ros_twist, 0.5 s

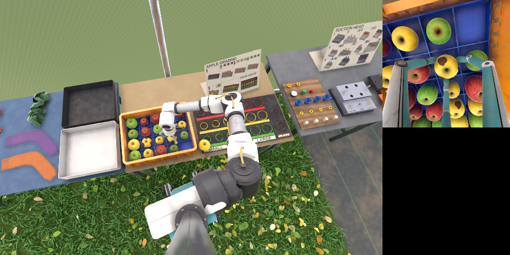R 441 -57 46, 0 0 -100, -61 79 0, 57, tips 0 -34 198, 30 18 199, -31 18 199. Base. Camera 29 -28 1253, 33 -14 -93, -39 -92 0

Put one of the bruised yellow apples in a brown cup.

twist: {linear: {x: 0.000, y: 0.000, z: 0.097}, angular: {x: 0.00, y: 0.00, z: 0.00}}
gripper: {position: 0.042}
thumb: {thumb_x: 0.000, thumb_y: -0.002, thumb_z: 0.001}
index: {index_x: 0.000, index_y: 0.000, index_z: 0.000}
middle: {middle_x: 0.000, middle_y: 0.000, middle_z: 0.000}
cmd_vel: {linear: {x: 0.000, y: 0.000}, angular: {z: 0.000}}
